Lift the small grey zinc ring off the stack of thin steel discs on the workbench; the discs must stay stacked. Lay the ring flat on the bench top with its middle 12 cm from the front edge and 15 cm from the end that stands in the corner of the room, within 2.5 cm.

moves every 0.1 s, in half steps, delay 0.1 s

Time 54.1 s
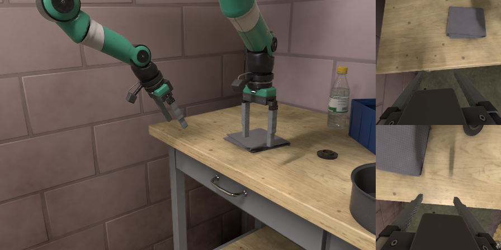C518 R541580457500600500554500416080e517476422 L487579501540588526554500416080e421489458

hold
R517496504503500495500 L500500500501500498500
R542490513509498487467 L498500499503500495500
R573480522516496477500 L497498498506500492500
R595468529522496469500 L495498497508500489500
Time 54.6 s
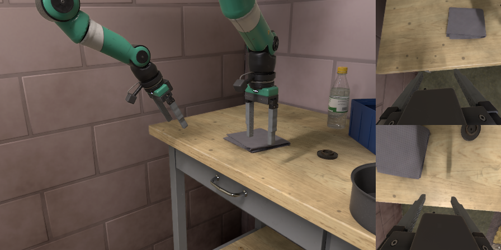C518 R545579458504600503555500416059e516476421 L487579501541587527554500416080e421489458

R605458529526494464500 L495498497509500487500
R607448525527494463500 L493498495509500484500
R602440519528494461500 L493498495509500484500
R596432514528496461500 L491496496509500484500
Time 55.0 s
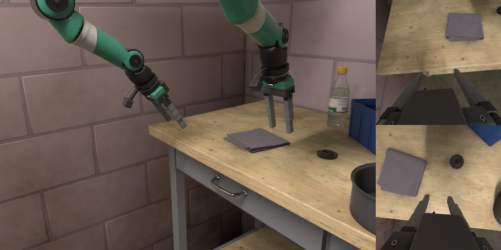C518 R561573463521596516557501418047e515480414 L487579500548583530554500416080e419488457

R590424508528496461500 L491496496510500485500
R583416501528496461500 L489496495510500485500
R578408494529494459500 L489498495510500485500
R571400487529494459500 L489498492510500485500
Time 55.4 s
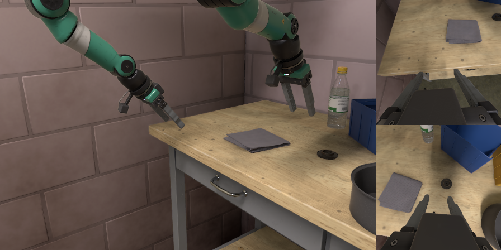C518 R575561464539587531560501420047e511485406 L485578500554577535554500416080e416487455

R562402483525494461500 L487498491509500487500
R548408481522496466500 L489496492508500489500
R533432484515498476500 L491496496506500492500
R520458490510500485500
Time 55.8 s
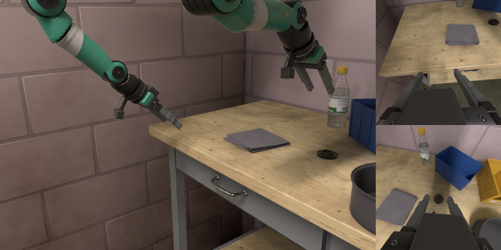C518 R584546461554572543562500422047e506488397 L483578498559571538554500416080e415486454

hold
hold
hold
hold
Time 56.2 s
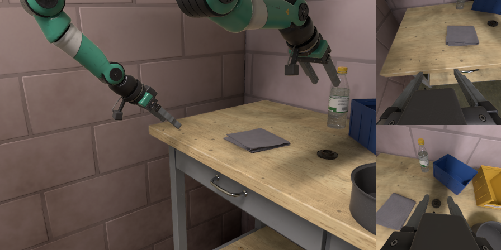C518 R586542461557568545562500422047e504489395 L483578498560570539554500416080e414486454

R500502500 L500502500
R499508502e500508500 L500508500e500508500
R499518502e500518500 L500518500e500518500
R500534500e500534500 L500534500e500534500
R500548500e502546501 L500548500e502546501
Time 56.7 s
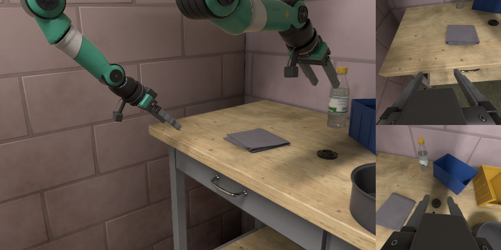C518 R586544461557568545562500422047e504490395 L483579498560570539554500416080e414487454

R500562500e502554501 L500562500e507556505
R500568500e502556501 L500568500e508560506
R500566500e502556501 L500566500e507560505
R500562500e502556501 L500562500e503558502
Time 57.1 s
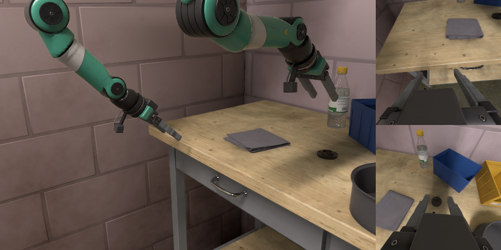C518 R586553461557568545562500422047e504497395 L483589498560570539554500416080e415495454

R500556500e500556500 L500556500e498556499
R500554500e500558500 L500556500e498556499
R500556500e500558500 L500556500e498558499
R500558500e500558500 L500558500e500558500
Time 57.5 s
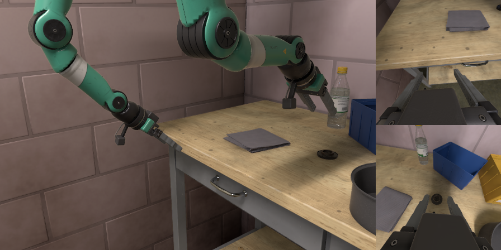C518 R586562461557568545562500422047e504506395 L483598498560570539554500416080e416504455

R500558500e500558500 L500558500e500558500
R500556500e500558500 L500556500e498558499
R500558500e500558500 L500558500e500558500
R500558500e500558500 L500558500e500558500
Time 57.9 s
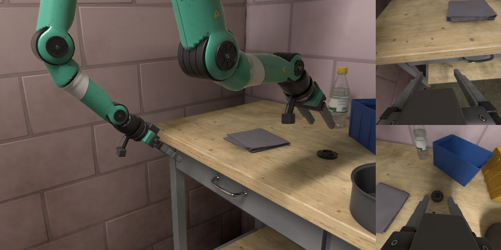C518 R586571461557568545562500422047e504515395 L483607498560570539554500416080e416513455

R500558500e500558500 L500558500e500558500
R500556500e500558500 L500556500e498558499
R500552500e500558500 L500552500e495556497
R500544500e498558499 L500544500e490554493
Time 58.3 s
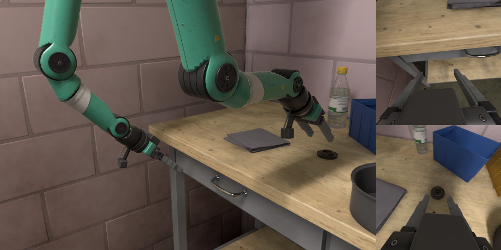C518 R586580461557568545562500422047e504524395 L483616498560570539554500416080e416522455

R500532500e498544499 L500532500e490540493
hold
hold
hold
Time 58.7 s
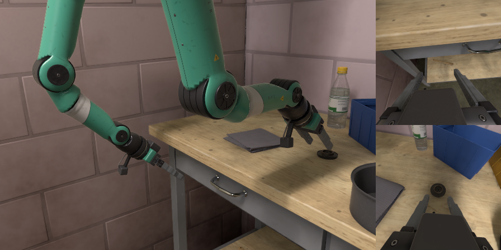C518 R586585461557568545562500422047e504532395 L483621498560570539554500416080e414529454

hold
R515506513501500498500
R532512528503498495500 L500500500
R547520541506498492500
R552528544507500490500
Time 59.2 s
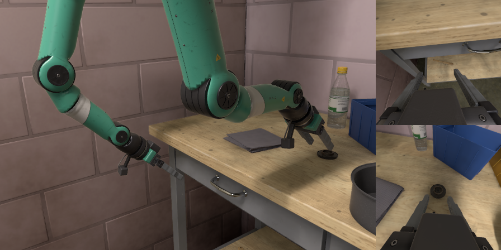C518 R587586462557568546562500422047e505531396 L483621498560570539554500416080e414529454

R545534537506500492500
R532536528505500493500
R520530517503500495500
R510522507
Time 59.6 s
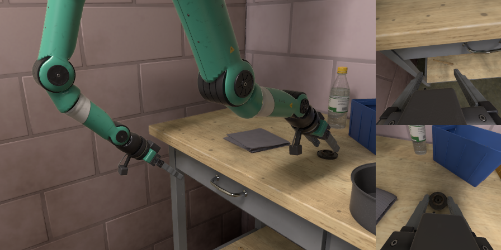C518 R595591468560563548563500422047e514528403 L483621498560570539554500416080e414529454

hold
hold
R500502500
R500502500500500500481
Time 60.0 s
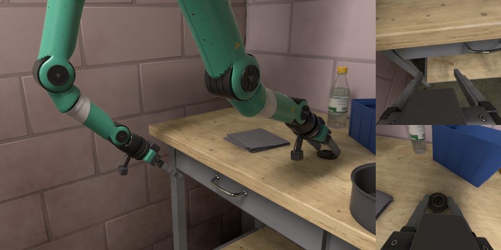C518 R596593469561562549563499422047e516526405 L483621498560570539554500416080e414529454

hold
R500500500
hold
hold
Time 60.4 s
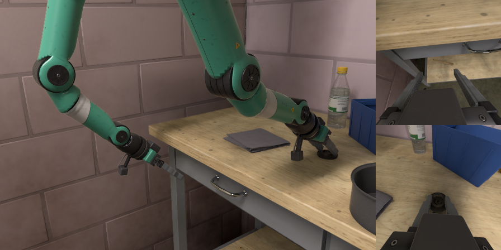C518 R596594469561562549563499422033e516526405 L483621498560570539554500416080e414529454

R500500500500500500494
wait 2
R500488500
R499476502
R485456511502496501500
R468444524503492500500
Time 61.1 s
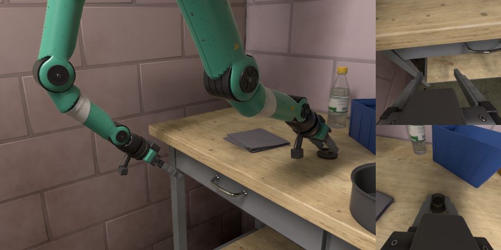C518 R596592470561562549563499422033e515527404 L483621498560570539554500416080e414529454

R441442541501484498500
R418450557502478497500
R401462567502474497500
R393474574504472498500
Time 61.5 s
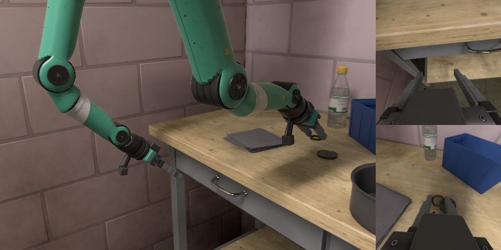C518 R587583476558561554569499427033e509529402 L483621498560570539554500416080e414529454

R388482577503470500500
R388488577503470500500
R392492572503470500500
R403496566503474500500
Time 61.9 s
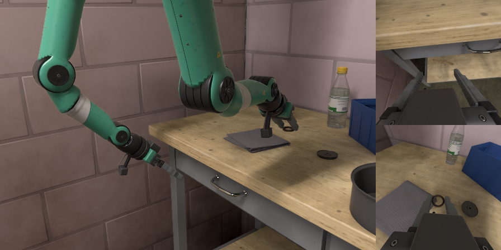C518 R570580488549560563579500439033e504531401 L483621498560570539554500416080e414529454

R433498545503480500500
R461500526
hold
R495500504500498500500
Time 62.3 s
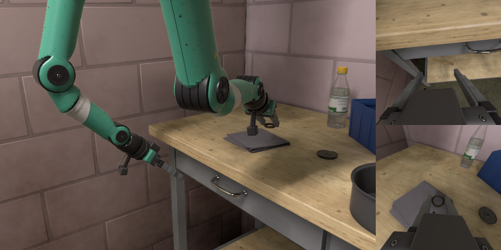C518 R559580495543559568585500447033e501531401 L483621498560570539554500416080e414529454

hold
R500500500
B500501500
B499509500
B498523500
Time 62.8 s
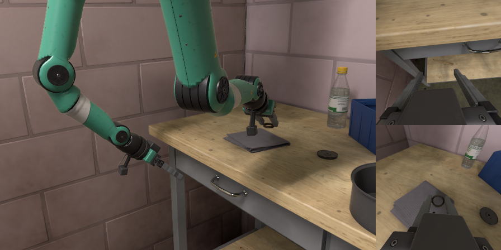C518 R559580495542559568585500447033e501531402 L483621498560570539554500416080e414529454

B497539500
B497551501
B496556501
B496554500
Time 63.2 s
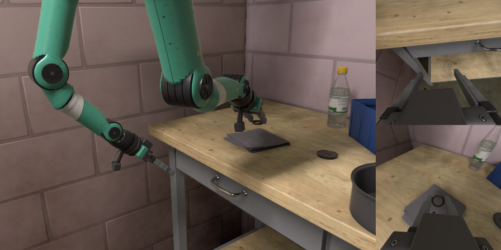C518 R550580506542559569585500447033e493531413 L474621509560570539554500416080e405529465

B496545500
B498531500
B499514500
hold
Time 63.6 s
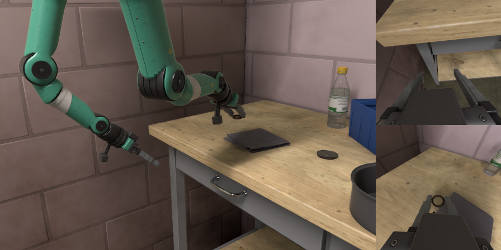C518 R538580522542559569585500447033e481531429 L462621525560570539554500416080e394529481

hold
hold
hold
hold
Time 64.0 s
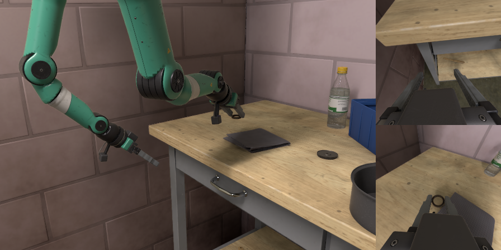C518 R538580522542559569585500447033e481531429 L462621525560570539554500416080e393529481

R472500519500492500500
R442502540499484502500
R409506562497476500500
R388510574497470500500
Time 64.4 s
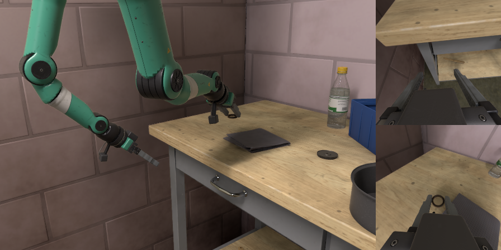C518 R533580526539560570587500451033e480531429 L462621525560570539554500416080e393529481

R377520582499468502500
R373530581499468502500
R385546575499470502500
R401558562496476502500
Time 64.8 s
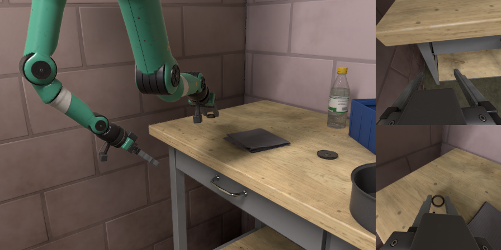C518 R515583538527560575594500466033e479530435 L462621525560570539554500416080e393529481

R430564543496482502500
R457560526
R479548512
R492532504
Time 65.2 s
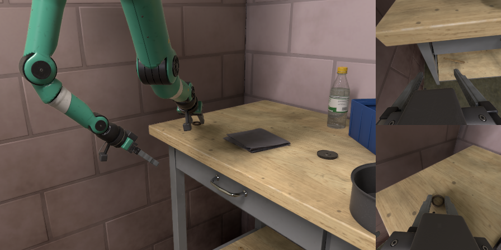C518 R504593545520562576597500475032e478526445 L462621526560570539554500416080e393529481

R497518500
hold
R500500497500500500500
R500500497
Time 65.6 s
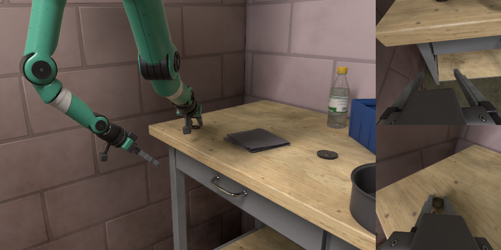C518 R504594546520561577597500475027e479524448 L462621526560570539554500416080e393529481

hold
hold
hold
R500494500497500500520
R500488500
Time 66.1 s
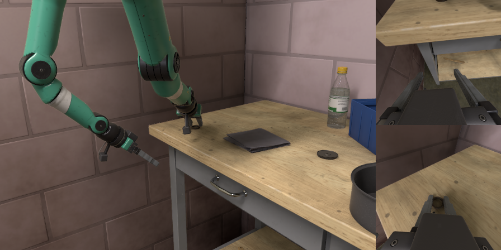C518 R504594546520561577597500475027e479524448 L462621525560570539554500416080e393529481

R498482499497500500500
R497480498497500500500
hold
hold
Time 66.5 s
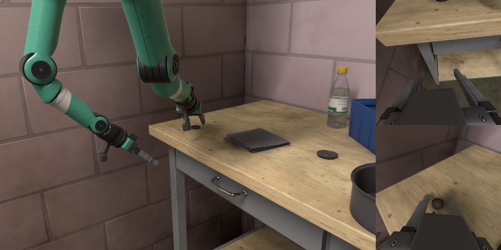C518 R504592546519562576597500475047e478525446 L462621525560570539554500416080e393529481

hold
hold
hold
R501508498
R500516497
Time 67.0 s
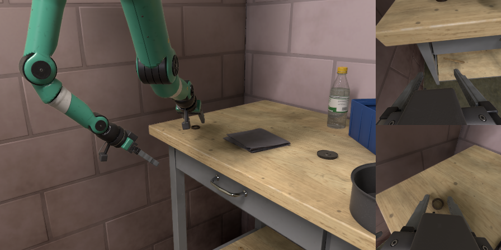C518 R503591546519562576597500475047e478526445 L462621525560570539554500416080e393529481

R501522498
R500522500
R500518500
R502512501
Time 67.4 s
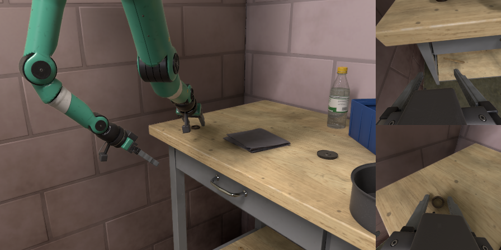C518 R503594545519562576597500475047e479525447 L462621525560570539554500416080e393529481

hold
hold
hold
R500500500500500500481
hold
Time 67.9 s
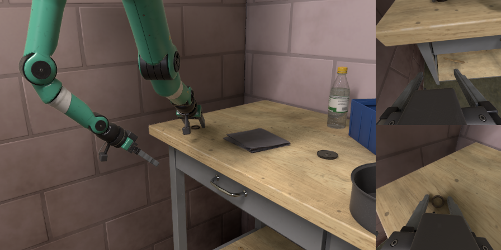C518 R504595545519562576597500475047e479524449 L462621525560570539554500416080e393529481

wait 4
R500500500500500500494
hold
hold
R499490502
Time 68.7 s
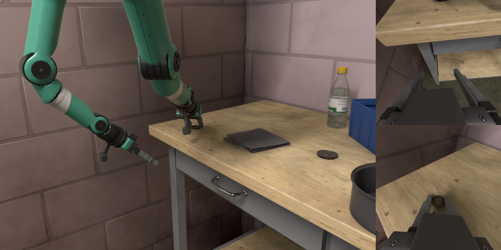C518 R504595546519562576597500475033e479524449 L462621525560570539554500416080e393529481

R500478500
R500476500
R500480500503500500500
R500486500506500499500
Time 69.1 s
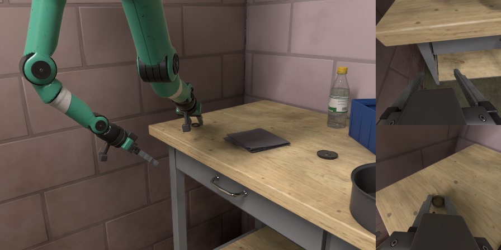C518 R504593546519562576597500475033e479525447 L462621525560570539554500416080e393529481

R500490500507500497500
R500494500506500499500
hold
hold
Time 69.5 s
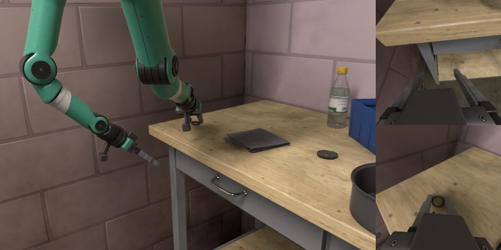C518 R504591546520560578597500475033e478526445 L462621525560570539554500416080e393529481

R500498500
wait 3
R501504498
R501510498497500500500
R501514498
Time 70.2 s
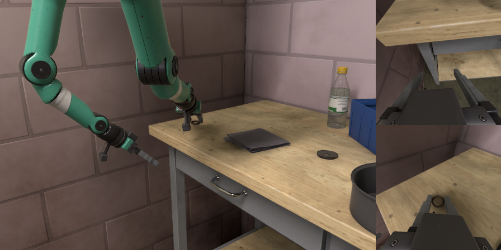C518 R504591546520560578597500475033e478526445 L462621525560570539554500416080e393529481

R500516500494500501500
R500514500
R498514499494500501500
R498512499
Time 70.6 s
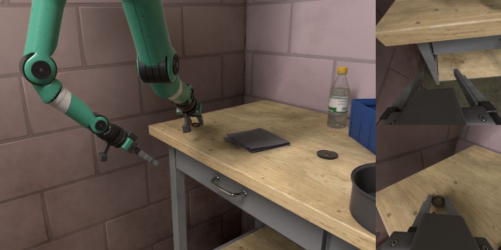C518 R504593545520561576597500475033e479525446 L462621525560570539554500416080e393529481

R498514499
hold
hold
hold
